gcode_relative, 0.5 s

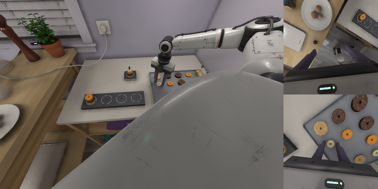R 395 -453 26, 0 0 -100, -98 -22 0, 45. L 428 241 317, 0 0 -100, 0 -100 0, 128. Base. Head -42 53. Camera 125 -50 516, 45 -40 -80, -67 -74 0

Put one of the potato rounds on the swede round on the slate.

T1 G91 G1 X0.0 Y0.7 Z-5.2 A0.0 B0.0 C0.0 S32.2
